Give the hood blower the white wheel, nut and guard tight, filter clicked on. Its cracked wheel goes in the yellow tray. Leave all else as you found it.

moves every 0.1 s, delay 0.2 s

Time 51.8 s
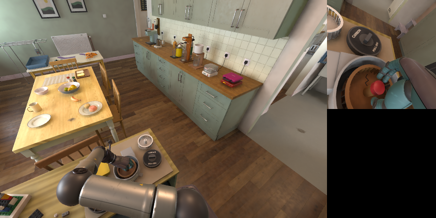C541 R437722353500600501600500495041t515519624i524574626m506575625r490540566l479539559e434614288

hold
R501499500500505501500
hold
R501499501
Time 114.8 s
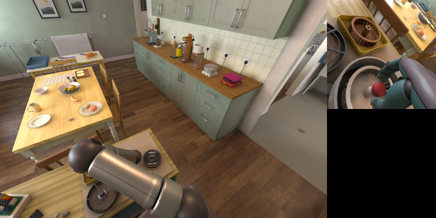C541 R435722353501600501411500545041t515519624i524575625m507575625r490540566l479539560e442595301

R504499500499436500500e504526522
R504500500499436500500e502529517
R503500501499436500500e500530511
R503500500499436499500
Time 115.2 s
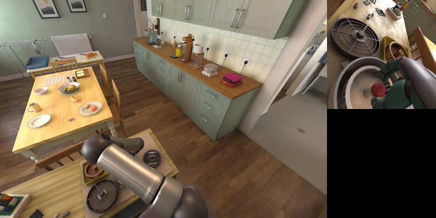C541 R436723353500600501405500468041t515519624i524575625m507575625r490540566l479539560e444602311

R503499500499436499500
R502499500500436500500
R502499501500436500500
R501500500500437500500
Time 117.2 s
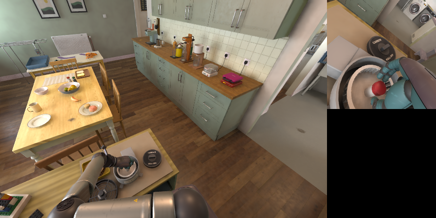C541 R436722354500600500589500545041t515519624i524575625m507575625r490540566l479539560e432622267

hold
R501500500
hold
Rt500504500i500495500m500495500
hold
R501499500500501500500i500495500
Rt500503500i500495500m500495500
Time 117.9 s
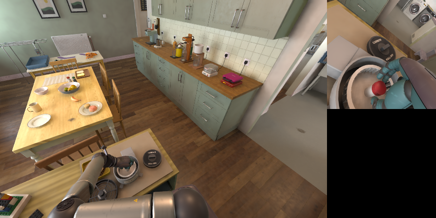C541 R436722354500600500589500545037t515521624i524572625m507572625r490540566l479539560e432622267

Rt500503500i500495500
R502499499500501501500t500503500i500495500m500495500
Rt500503500i500495500m500495500
R501499499500502500500t500503500i500499500m500495500
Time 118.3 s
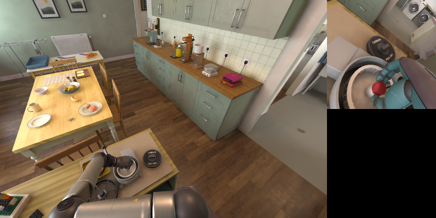C541 R436722354500600500590500544027t515525624i524566626m507567625r490540566l479539560e432622267

R501499499500508500500i500498499m500499499
R500500500500520500500t500507498i499496498m499498498r500500498l500500498
R501500500500535500500t501511497i499493498m499496497r500500497
R501500500500549500500t501510498m499494498l501500497
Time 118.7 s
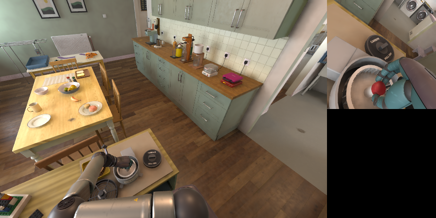C541 R436722354500600500592500539025t515525624i524565626m507566626r490540566l479539560e432622268

R501499499500558500500r500500497
R501499499500563501500r500500497l501501498
R501499499500564501500m500494498l500500498
R501499500499564501500r500500497l500500498
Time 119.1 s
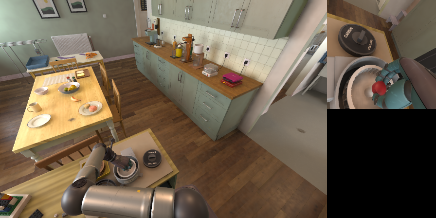C541 R436722354500600501598500479023t515527624i524565625m506566625r490540562l479539557e433625282

R501499500499564500500
R501499500499564500500r500501497l500501498
R501499500500563500500
R501499500500563501500
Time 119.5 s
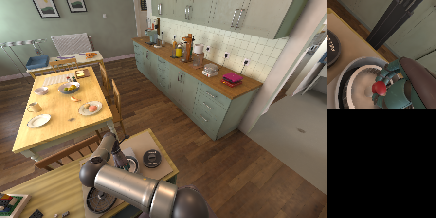C541 R436722353500600500554500416023t515527624i524564625m506565625r490540559l479540554e437625301

R501499500500564501500r500501498l500501498
R501499500500564501500
R501499500500564500500
R501499500500563500500r499501499
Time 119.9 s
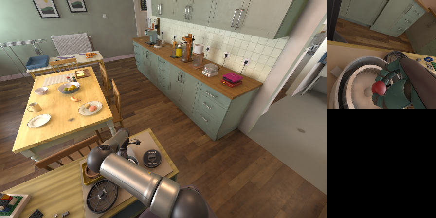C541 R436722353500600500478500402023t516527624i524564625m506565625r490542557l478541552e442619311

R501499500500563500500
R501499500500563501500e500474492
R501499500500564501500
R501499500501564500500
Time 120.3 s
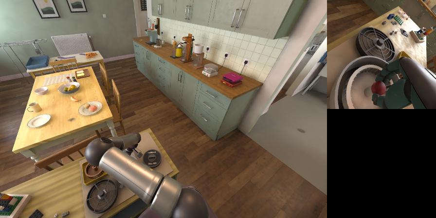C541 R436722353501600500415500447023t516527624i524564625m506565625r490542556l478542551e443609312

R501499500501564500500e495477476
R501499500501563500500t500510498m500496499r500501500
R501500500500563500500e490485463
R501500500500563500500
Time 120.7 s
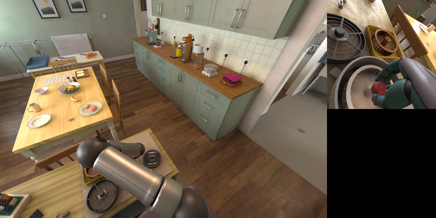C541 R436723353500600500403500524023t516526624i524564625m506564625r489542556l478542551e443600307

R502500500501563500500
R502500500501564500500
R502501500501564500500
R502501500500564500500
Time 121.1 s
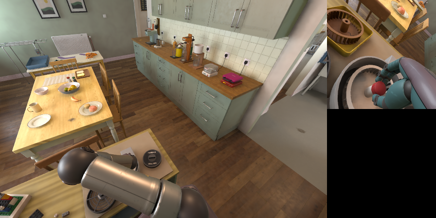C541 R436723354500600499448501585023t514526624i524563625m506564625r490543556l478542551e439595293

R501500499500559500500t504511497e489533443
R500500499500550499500
R501500499501536499500
R501500499501520499500t508510498m500495498
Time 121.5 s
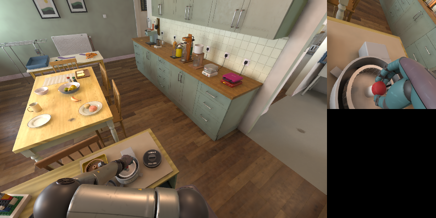C541 R436723354499600499521501598022t511527624i525563625m506565625r490543556l478542551e435601273

hold
Rt510509498i498493498
hold
R500499500t511509498
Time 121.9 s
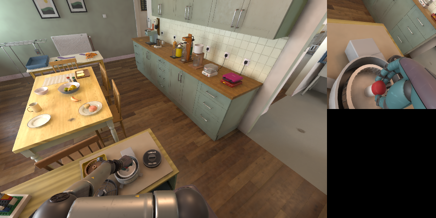C541 R437723354500600500544500590021t510528623i525564625m506564625r490543556l478542551e433608266

R500499500500505500500t512516496i497490497m500493497
R500499500500513500500t513523493i497486496m499490496
R500499500500521500500t513523492i497486495
R500499500500524500500t514523492
R501500500500521500500m500489495
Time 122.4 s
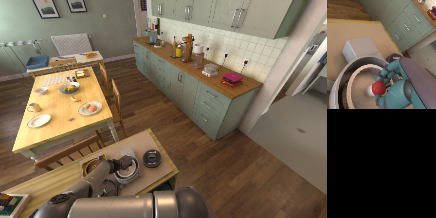C541 R436723354500600500552500586021t512528623i524563625m506564625r490543556l478542551e433609266

hold
hold
R503499499
hold
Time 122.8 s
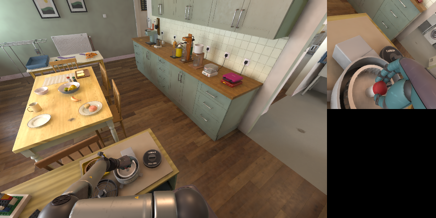C541 R436723354500600500568500573021t512528623i524563625m506566625r490543556l478542551e433613266

Rt513523492i497488496m499487495
R503499499500507500500
R503499499500516500500
R503500499499519500500
R503500498499514500500
Rt499517494m499485493
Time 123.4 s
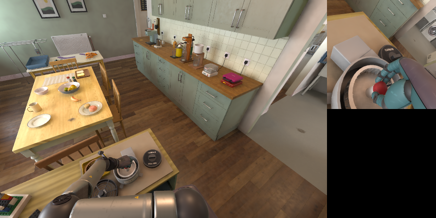C541 R436723354500600500573500568020t519529623i524562625m506566625r490543556l478542551e433614267

R504499496
Rt492513495i499493497m500488495
hold
R503499497500505500500
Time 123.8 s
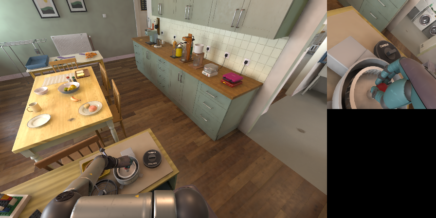C541 R436723354500600500581500559009t526537621i523558624m505564624r490543556l478542551e433615268

R503499497500513500500
R503499497500520500500
R503499497499524500500t493516495i498492498m499486496
R503499497499521500500
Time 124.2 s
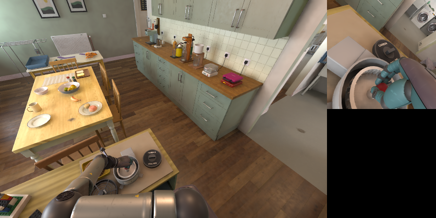C541 R436723354500600500584500554009t525537621i523557623m506565625r490543556l478542551e433615269

R503499496499513500500t496517494m499484495
Rt499520492i499492497m499482493
hold
hold
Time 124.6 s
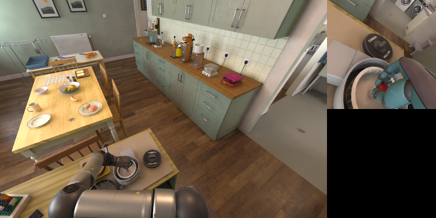C541 R436723354500600500595500532010t521536623i522556624m507566626r490543556l478542551e433617274

R503500496499509500500
R502500496499518500500
R502500496499524500500t500520492i499494498m499481492
R500500497500524501500t495514495i499494498m499485494
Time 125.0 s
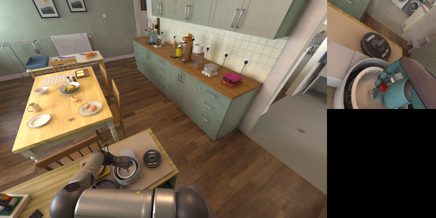C541 R437723354500600500597500526004t522540622i523553623m507564626r490543556l478542551e432618275

R499500499500517501500i499492497
R498499500i498490497m499488495
Rt497512495m499487495
Ri498490496
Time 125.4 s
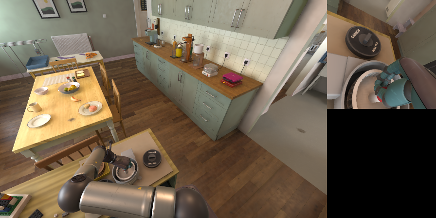C541 R437723354501600500600499501000t520545621i523554624m506559625r490543556l478542551e433619282

Rt498513494i498489496m499486494
Rm499486494
R500499501t497504498i500497499m499494497r500499502l500499501
R501498502t496486503i501512501m499508500r501496504l501498503
R501498502t495474503i501518501m499518500r500498508l501498507
Rt496473503i501522501m500519500r500499507
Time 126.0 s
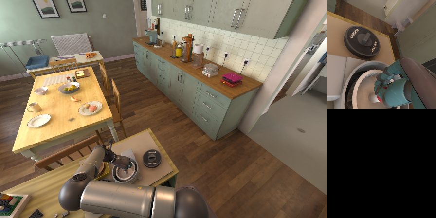C541 R437723354501600500600499500000t520543621i523554625m507558625r490542557l478541552e433620283

Rt497478501r500500505
Rt499492500m500504500l500500502
Rt500498500r500500502
Rt500502500r500500501l500500501
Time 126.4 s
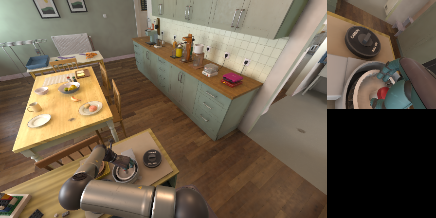C541 R437723354500600500600500500046t515516624i524576626m507578625r490540565l479539558e433619284

R501499498
R500499497t500501500
R500499494
R499499492
R499499491
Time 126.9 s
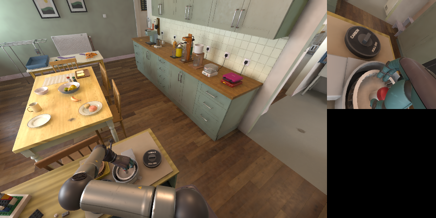C541 R437722354500600500600500500046t515516624i524577626m506577625r490540566l479539559e433619283

R498499491
R499499492
R500499494
R501499496
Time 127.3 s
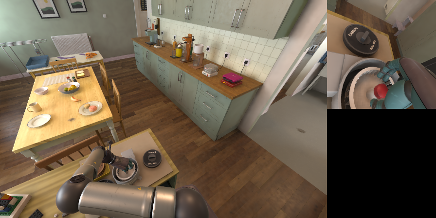C541 R436722351500600500600500500046t515516624i524577626m506577625r490540566l479539559e433618281

hold
hold
hold
R501500500t500505500i500494500m500495500
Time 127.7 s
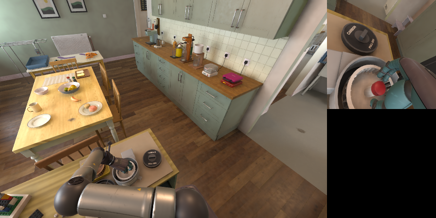C541 R436722349500600500600500500046t515516624i524577626m506577625r490540566l479539559e433618280

hold
Rt500505500i500494500m500495500
R501499499t500504500i500493500m500495500
Rt500504500i500494500m500495500
Rt500504500i500493500m500495500
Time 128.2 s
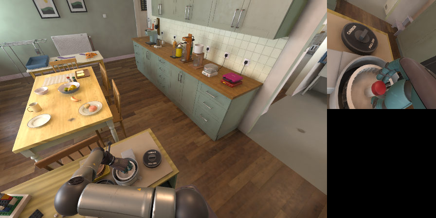C541 R436722350500600500600500500035t515521624i524571626m506572625r490540566l479539559e433618280

Rt500504500i500493500m500495500
Rt500504500i500499499m500495500
Rt500504500m500495500
Rt500501500i499495499m500499500
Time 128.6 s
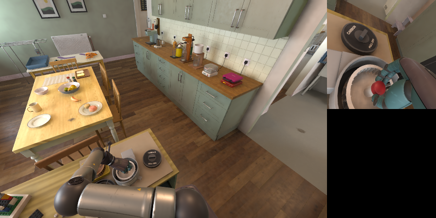C541 R436722349500600500600500500025t515525624i524565626m506566625r490540566l479539559e433618280

Rt501513496i498488497m500494497r500500498l500500499
Rt502522493i498483496m499489495r500500497l501500497
Rt502527490i497482494m499487494
Rt503527490i497482494m499487494r500500497
Rt503530488i496481493m500486494r500500497l501500498
Rt503531487i496480492m500486493l500500498
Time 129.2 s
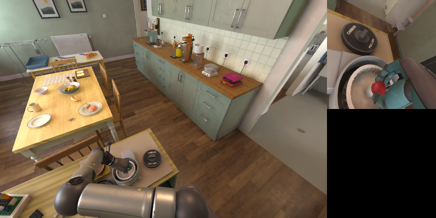C541 R436722349500600500600500500020t515528624i525564626m506563625r490540563l479539557e433618280

Rr500500497l500500498
Rl500500498
Rr500501497l500501498
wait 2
Ri497480493r499501498l500501498
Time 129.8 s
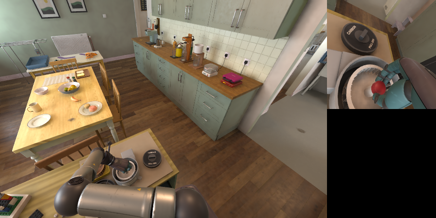C541 R436722349500600500600500500020t515528624i524564626m506563625r490540559l479540553e433618280

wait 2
R501500500500509500500r500502499l500501499
R501500500500518500500
R501500500500526501500
R501500500500527501500
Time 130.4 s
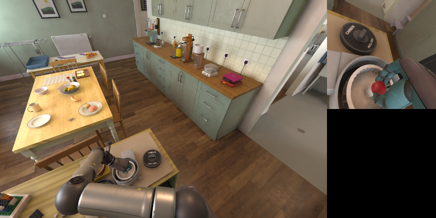C541 R436723350500600500600500495020t514529624i524564626m506564625r490542556l478542551e433618281

R501500499500520501500t508530488m499484493
hold
Rt513531488
hold
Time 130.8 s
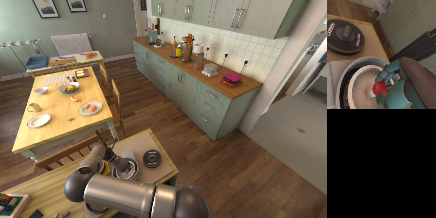C541 R436723350500600500595500467019t508529623i524562626m507565625r490543556l478542550e434619288

Rt515531487i497483493m499483492
Rt512524492i497487495m499487495
Rt504508499i499496499m499495499
Rt499499500i499501500m500501500
Rt499497500i499503500m500503500
Rt500496500i499505500m500505500
Rt504487500i499516499m500514500r500498504l500498504
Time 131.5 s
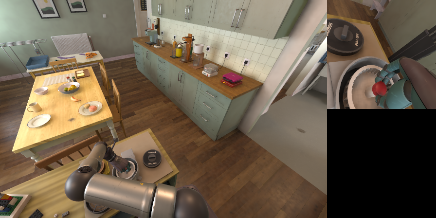C541 R436723350500600500594500466023t507527623i525563626m507566625r490543556l478542550e434619289

Rt506489501i499517499m500511500r500499504l500499503
Rt506493501i499511499m500506500r500498507l501498506
Ri500501500r500500504l501499502
Rr500500504l500500502
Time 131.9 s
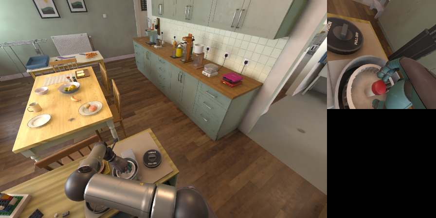C541 R436723350500600500594500466048t512516624i524580625m507579625r490542559l478541554e434619289

Rr500500502l500500502
Rt501500500i500499500r500500502
R502496499
R501486499500499500500r500499501l500500502e499494494
R499475497500497500500r500499501e498487490
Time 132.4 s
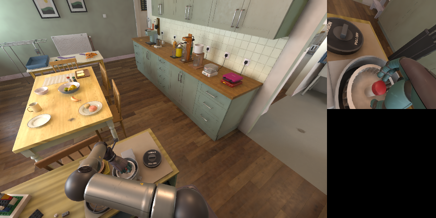C541 R436723350500600500594500466047t514516624i524578625m507578625r490541564l478540557e434619289

R494471492500487500500l501500501e497482477
R488476485500475500500r500500501e497481463
R479485475500461500500e497486446
R472493467500452500500
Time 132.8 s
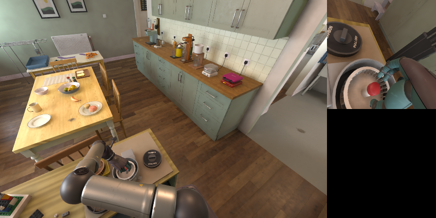C541 R435717349500600500596500471047t515516624i524578625m507578625r490540565l478540559e434615285

R466497461500446500500
R464499458500443500500
R463500458501443500500
R464502458501443500500
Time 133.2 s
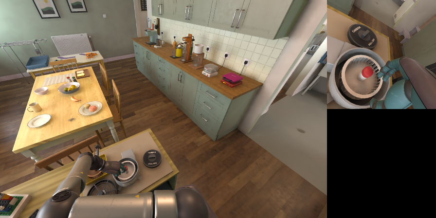C541 R425713339499600499597501525047t515516624i524578625m507578625r490540566l479540559e433610265

R466507461501443500500
R470513465500443500500
R478522473500445500500
R484526481500449501500
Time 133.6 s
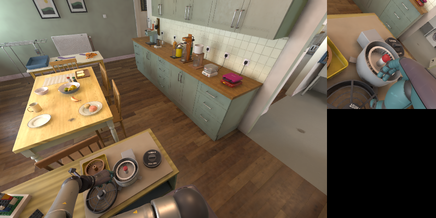C541 R412714324500600500557500582047t515516624i524578625m507578625r490540566l479540559e438606244

R492526490500460501500
R497521496500473501500
R501512500500486501500
R501505500
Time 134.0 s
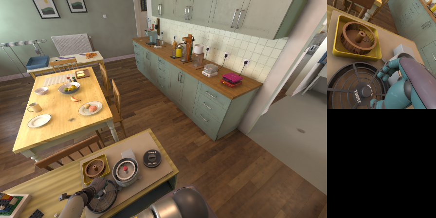C541 R405722316501600500497500600047t515516624i524578625m507578625r490540566l479540559e440605238

hold
R502500500
hold
R501500500t500505500i500495500m500495500
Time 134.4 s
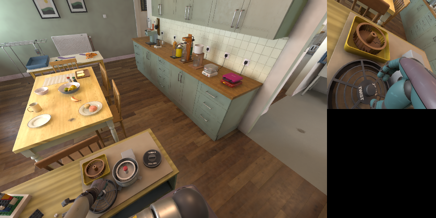C541 R404726316500600500485500599047t515516624i524578625m507578625r490540566l479540559e440607239

R499504499
R497510498t500505500i500495500m500495500
R497516498t500504500i500495500m500495500
R498518499t500504500i500495500m500495500
R500515500t500504500i500495500m500495500
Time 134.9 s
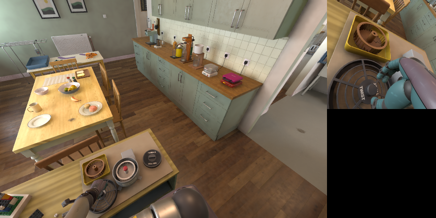C541 R404727316500600500485500599038t515520625i524573625m507573625r490540566l479540559e439608239

R501510500t500505500i500495500m500495500
R502505500t500505500i500495500m500495500
R501502500t500505500i500495500m500495500
Rt500501500i500498500m500494500
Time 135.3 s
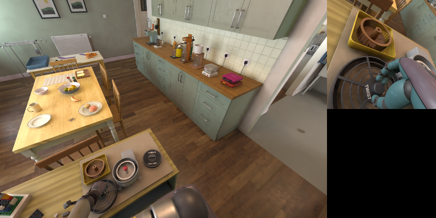C541 R403733316500600500485500599027t515525625i524567625m507567625r490540566l479540559e439614239

Rt500505499i499498500m499497499
Rt501516496i499494498m499494497r500500498l500500498
Rt502526491i498490496m499491495r500500497
Rt502523493l500500497
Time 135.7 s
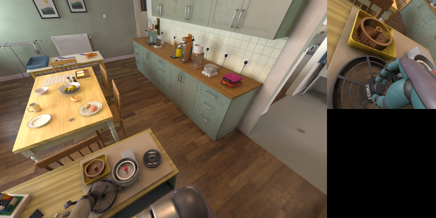C541 R403733316500600500485500599022t515526625i524564626m506563626r490540566l479540559e439614239

Rt502523493i498489497m500489496r500500497
Rt502522493i498488497r500500497l501501498
R501497500t502523492m500488495l501501498
R501485500t502524492i498487496r500500497l500501498
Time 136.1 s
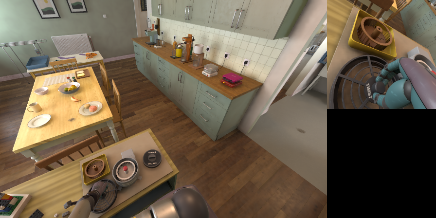C541 R403734316500600500485500599020t515529624i524564625m506564625r490540562l479540556e439614239

R501469500500497500500l500500498
R501454500500488500500m499487495r500501497l500500498
R503446501500477500500t502525491l500501498
R508444507500463500500r500501498l500501498
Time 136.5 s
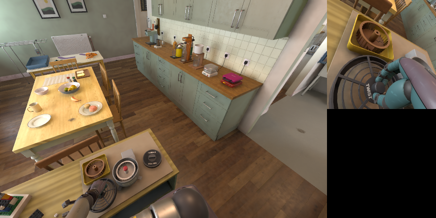C541 R403727316500600500483500599020t515529624i523564625m507563625r490540559l479541554e439610239

R516447516500452500500
R527460529500446500500r499501499e513434590
R537473539500445500500
R545486546500444500500
